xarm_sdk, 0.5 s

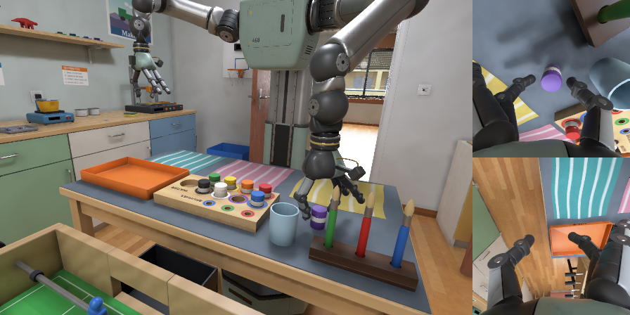R 479 -338 270, 1 1 -100, -15 99 1, 56, tips 0 -38 145, 23 99 132, 0 36 147, -23 99 132. L 543 395 45, -4 3 -100, 86 -51 -5, 51, tips 0 35 145, 23 -103 129, 0 -34 147, -23 -103 129. Base. Camera 1072 542 318, -77 -56 -29, -59 80 2
right.set_servo_cartesian([479.0, -338.2, 270.3, 179.6, 0.4, -171.2])
right.set_gripper_position(376)
right.move_thumb(0.0, -37.6, 145.1)
right.move_index(23.0, 99.4, 132.0)
right.move_middle(0.0, 35.9, 146.7)
right.move_ring(-23.0, 99.5, 132.0)
left.set_servo_cartesian([543.0, 395.5, 44.7, -177.1, -0.5, 59.6])
left.set_gripper_position(346)
left.move_thumb(0.0, 35.0, 145.1)
left.move_index(23.0, -102.8, 128.6)
left.move_middle(0.0, -34.0, 146.8)
left.move_ring(-23.0, -102.8, 128.7)
base.move(0.0, 0.0, 0.0)

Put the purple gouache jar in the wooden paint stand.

right.set_gripper_position(379)
right.move_thumb(0.0, -38.2, 145.1)
right.move_index(23.0, 103.3, 128.1)
right.move_middle(0.0, 36.2, 146.7)
right.move_ring(-23.0, 103.3, 128.1)
left.set_servo_cartesian([543.1, 395.5, 44.7, -177.1, -0.5, 59.6])
left.set_gripper_position(104)
left.move_thumb(0.0, 21.2, 145.2)
left.move_index(23.0, -102.5, 129.1)
left.move_middle(0.0, -19.7, 146.9)
left.move_ring(-23.0, -102.5, 129.1)
base.move(0.0, 0.1, 0.0)
